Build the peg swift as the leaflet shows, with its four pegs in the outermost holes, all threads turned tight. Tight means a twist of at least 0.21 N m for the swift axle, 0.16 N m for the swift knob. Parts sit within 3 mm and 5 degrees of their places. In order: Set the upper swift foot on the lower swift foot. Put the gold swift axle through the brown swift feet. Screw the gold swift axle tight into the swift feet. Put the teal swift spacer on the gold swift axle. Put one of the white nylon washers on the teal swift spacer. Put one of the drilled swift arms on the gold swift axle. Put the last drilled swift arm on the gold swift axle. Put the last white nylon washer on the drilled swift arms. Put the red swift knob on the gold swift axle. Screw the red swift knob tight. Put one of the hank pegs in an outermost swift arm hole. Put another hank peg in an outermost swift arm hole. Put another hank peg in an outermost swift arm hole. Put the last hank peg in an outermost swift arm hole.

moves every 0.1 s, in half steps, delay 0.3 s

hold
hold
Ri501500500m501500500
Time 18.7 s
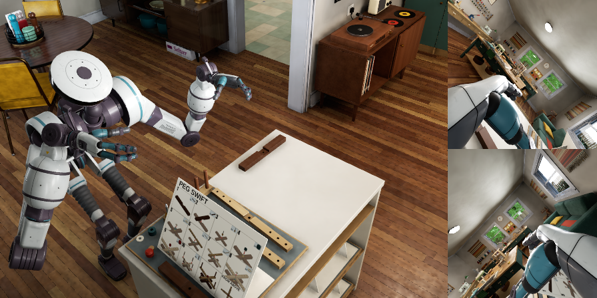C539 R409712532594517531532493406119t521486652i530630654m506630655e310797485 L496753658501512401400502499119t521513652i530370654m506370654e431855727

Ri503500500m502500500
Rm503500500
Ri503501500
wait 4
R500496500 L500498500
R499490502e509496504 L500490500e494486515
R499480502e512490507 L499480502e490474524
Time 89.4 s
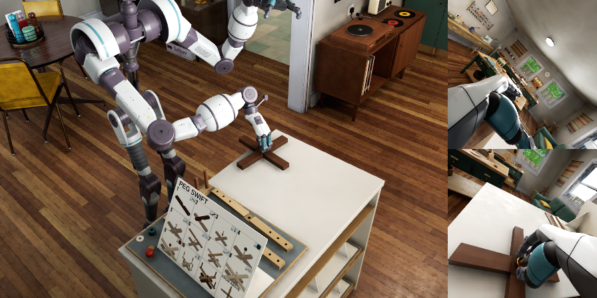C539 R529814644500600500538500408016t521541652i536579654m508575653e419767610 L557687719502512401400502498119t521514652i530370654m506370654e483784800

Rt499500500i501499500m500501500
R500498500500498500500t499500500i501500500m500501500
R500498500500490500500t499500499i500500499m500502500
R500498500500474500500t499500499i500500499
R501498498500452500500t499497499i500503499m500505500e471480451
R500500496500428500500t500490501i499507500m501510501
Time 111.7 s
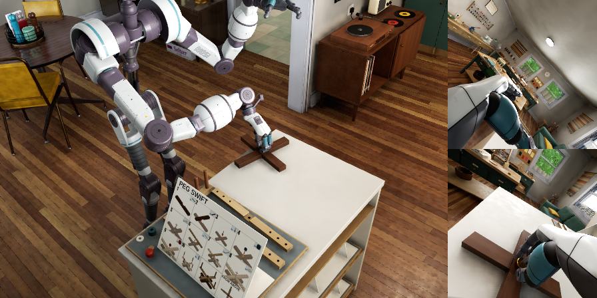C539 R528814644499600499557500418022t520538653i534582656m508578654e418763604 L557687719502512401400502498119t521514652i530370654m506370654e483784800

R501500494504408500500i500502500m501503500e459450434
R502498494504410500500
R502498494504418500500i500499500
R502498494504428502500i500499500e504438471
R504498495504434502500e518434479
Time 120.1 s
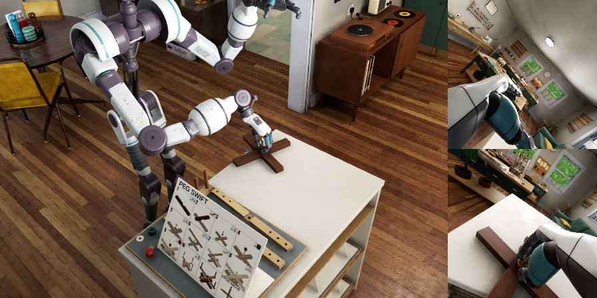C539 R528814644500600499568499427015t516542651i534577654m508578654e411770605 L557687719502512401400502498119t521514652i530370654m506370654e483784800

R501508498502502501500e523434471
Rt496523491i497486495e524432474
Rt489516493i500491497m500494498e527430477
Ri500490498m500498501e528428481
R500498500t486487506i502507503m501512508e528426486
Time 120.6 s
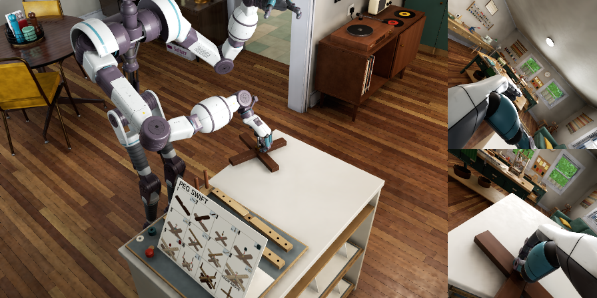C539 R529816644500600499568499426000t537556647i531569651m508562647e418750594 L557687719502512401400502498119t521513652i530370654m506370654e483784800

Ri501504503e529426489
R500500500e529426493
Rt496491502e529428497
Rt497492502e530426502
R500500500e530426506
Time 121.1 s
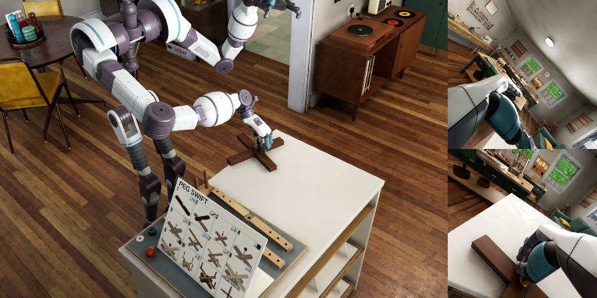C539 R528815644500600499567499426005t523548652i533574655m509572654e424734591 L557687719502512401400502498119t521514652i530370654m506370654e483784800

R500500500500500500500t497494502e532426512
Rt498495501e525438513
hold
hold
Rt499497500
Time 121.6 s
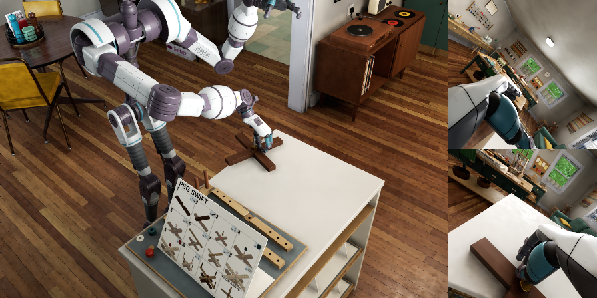C539 R528815644500600499567499426011t521543654i533574655m509573655e434711593 L557687719502512401400502498119t521514652i530370654m506370654e483784800

hold
hold
hold
R497496501500486500500t500496500i500502500m500503500
R497492501500472500500t500492500i500505500m500506500e486478481
R499490497500470500500t500488500i500508500m500509500e485476480
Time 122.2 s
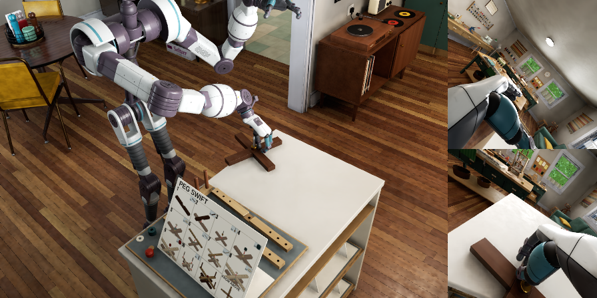C539 R528815644500600499567500426012t521541653i533574655m509573655e434710593 L557687719502512401400502498119t521513652i530370654m506370654e483784800

R500490500500472500500t499485499i500510500m500510500e477496477
R500492500500480500500t499482499i500511500m500511500e476514479
R498494499502490501500t500484499i500510500m500509500e481518483
R500480500t500487499m500506500
R500468500
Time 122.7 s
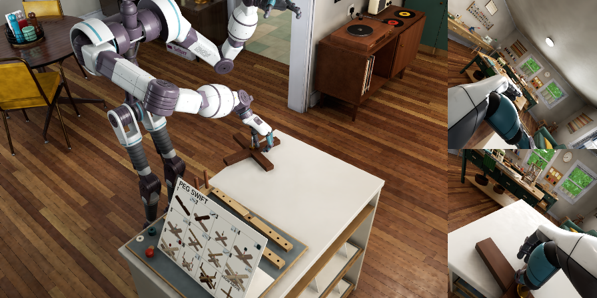C539 R528813644500600499582499442034t521529653i533583655m509584655e430708588 L557687719502512401400502498119t521514652i530370654m506370654e483784800

R500460500t499498500
R500458500t500507501
R500448500t500510502e496466494
R498438499e495456491
R492432492498502495500e484458482
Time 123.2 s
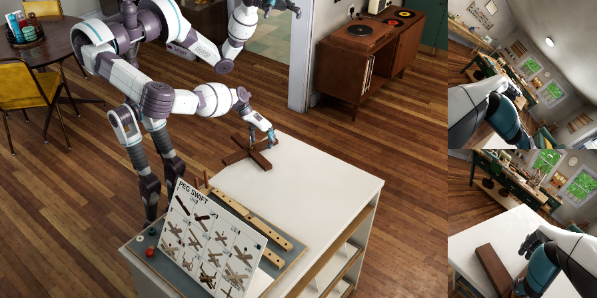C539 R528807644500600499583500445056t521514652i533591655m509591655e428707586 L557687719502512401400502498119t521514652i530370654m506370654e483784800

R477440482497504486500t500502500e467470471
R451444457494508469500e433484447
R426452435492512453500e404504430
R408462421489514445500e386526425
R404468415486514446500e383536432
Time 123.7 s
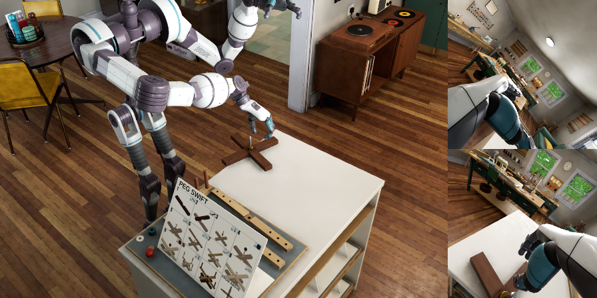C539 R525790641508600497582492443046t521525654i533591655m509591655e419696578 L557687720502512401400502498119t521514652i530370654m506370654e483784800

R404476415486516452500e387538445
R404482415485516459500e391534455
R405486413483516464500e396528464
R405490411484518471500e399522472
R406490409486518481500e401510477
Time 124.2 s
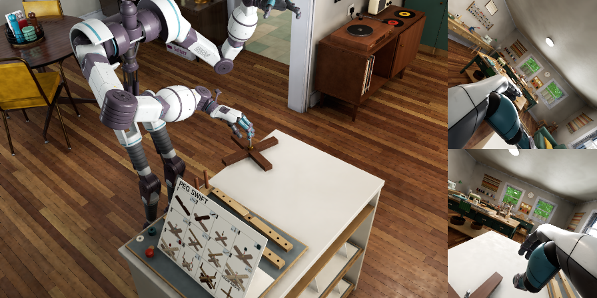C539 R503779619550585483560452436046t521525653i533591655m509591655e389704561 L557687719502512401400502498119t521514652i530370654m506370654e483784800

R406492409487518490500e400500479
R406498409490518498500e383516482
R409498408493520501500e375516487
R408500406494520504500e382500495
R409500408495518507500e391486501
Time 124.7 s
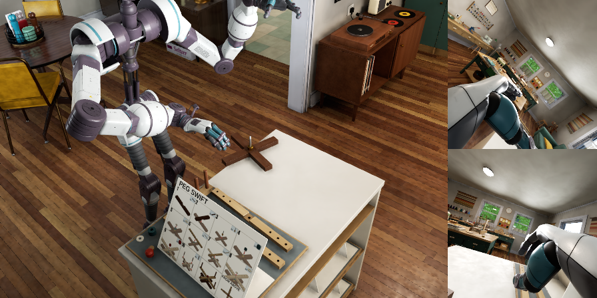C539 R481775597561571466540434436046t521525653i533591655m509591655e367706556 L557687719502512401400502498119t521514652i530370654m506370654e483784800

R411508409498518510500e387492506
R411510407503520512500e379500513
R411510407510520517500e385490518
R411516407515518522500e394474519
R414522406522516525500e400470524
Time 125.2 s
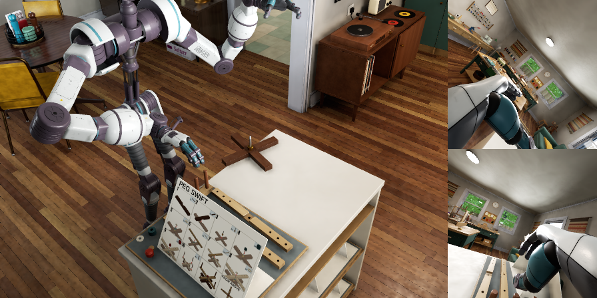C539 R454775569550573452532434432046t521525653i533591655m509591655e328706556 L557687719502512401400502498119t521513652i530370654m506370654e483784800

R416528407528518527500e413472526
R418536408534518528500e426472525
R422552412540516528500
R432566421544514525500
R442580432544512523500
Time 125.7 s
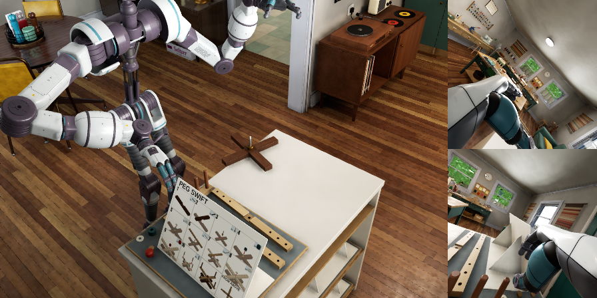C539 R429782545525589462532455417046t521525653i533591655m509591655e303699562 L557687720502512401400502498119t521514652i530370654m506370654e483784800

R460578450534508517500
R480568472523504512500e524500491
R492552488514502508500e524500489
R498534495507500503500e518502493
R497520501
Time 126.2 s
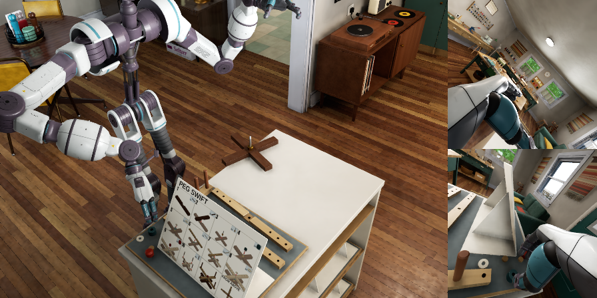C539 R414802528503600495529494404046t521525653i533591655m509591655e301698563 L557687719502512401400502498119t521513652i530370654m506370654e483784800

R500502500500500500500
hold
hold
R501512498
R502524496
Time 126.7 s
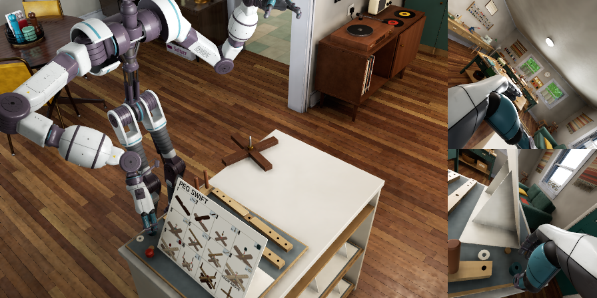C539 R413808528500600500529500404046t521525653i533591655m509591655e303699562 L557687719502512401400502498119t521514652i530370654m506370654e483784800

R501530498
R501528498
R500526500
R500522500
R500514500
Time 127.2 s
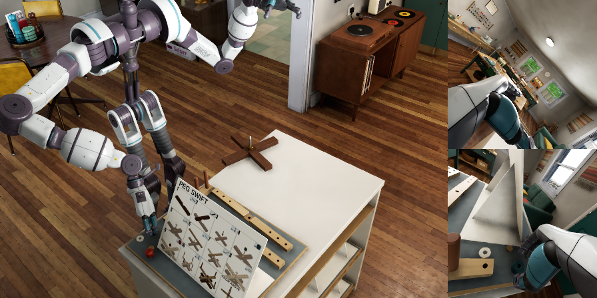C539 R413813527500600500529500404046t521525653i533591655m509591655e306701561 L557687719502512401400502498119t521513652i530370654m506370654e483784800

hold
hold
hold
Rt500504500i500495500m500496500
Rt500505500i500494500m500495500
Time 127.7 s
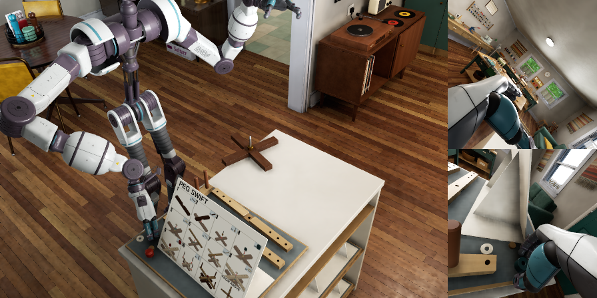C539 R413817527500600500529500404046t521525653i533591655m509591655e307702561 L557687719502512401400502498119t521514652i530370654m506370654e483784800

Rt500505500i500494500m500495500
Rt500505500i500494500m500495500
Rt500505500i500494500m500495500
Rt500505500i500494500m500495500
Rt500505500i500493500m500494500
Rt500505500i500493500m500495500
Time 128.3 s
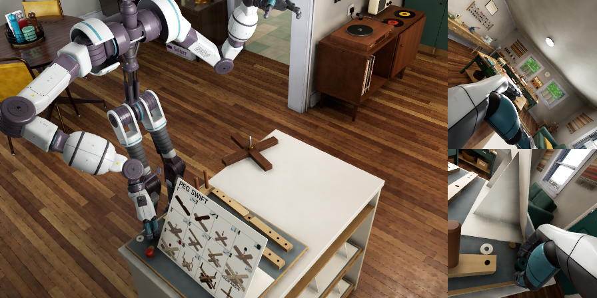C539 R413817527500600500528500404033t522531654i533584655m509585655e307702561 L557687719502512401400502498119t521514652i530370654m506370654e483784800

Rt500501500i500498500m500499500
Rt501514496i499494497m500494497
Rt502527491i498488495m499489495
Rt504537485i498482493m499484492
R500490500t504534487m499484493
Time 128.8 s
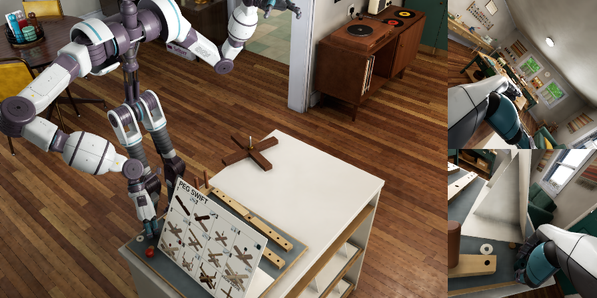C539 R413817527500600500528500404024t522534654i534577656m509580655e307702561 L557687719502512401400502498119t521513652i530370654m506370654e483784800

R500474500t504534487i497482494m499482493
R502456501498500499500m499482492e485484504
R502442505496500498500e480478507
R511424516487500494500
R522406529475500487500
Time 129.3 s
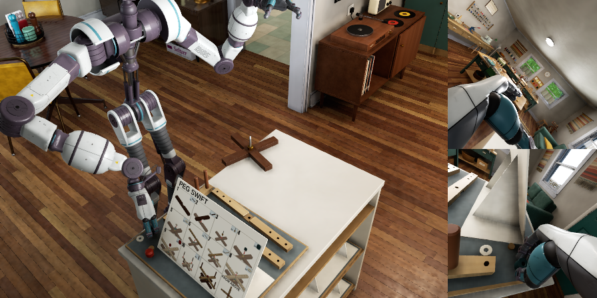C539 R413814527500600500528500404019t522538653i534576654m508580654e305700561 L557687719502512401400502498119t521513652i530370654m506370654e483784800

R538404549462496482500
R556410568456490477500e508502497
R572428581455484474500e532510487
R580444587456480475500e552518481
R585460591461476474500e569522477
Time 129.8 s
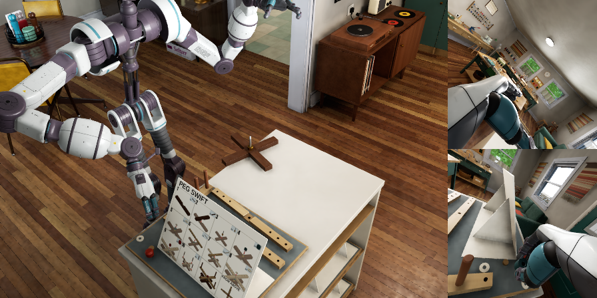C539 R418793532509598482529480406019t522538653i534575654m508579654e299698563 L557687719502512401400502498119t521514652i530370654m506370654e483784800

R587470592466474477500e580526476
R588478594472474479500e588528477
R590482595479474482500e594526479
R592486594486474487500e595520482
R593492592493474495500e595514487
